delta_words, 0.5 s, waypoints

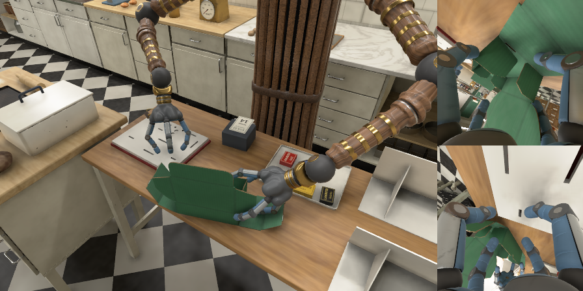R -221 781 916, 9 83 -55, 98 3 20, 80, tips 0 -50 179, 50 0 179, 0 49 179, -50 0 178. L 64 790 660, -74 65 19, 61 76 -23, 137, tips 0 73 179, 88 1 179, 0 -84 179, -86 1 178. Base. Camera 863, -2 65 76, 100 3 0

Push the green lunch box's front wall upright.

R left 84 down 4 near 80 tipaway 2 cw 10 tipright 16t500500500i500500500m500499500r500500500 L left 2 down 4 away 1 tipleft 1 open 13t500513500i496500500m500500500r502500500 B500500500
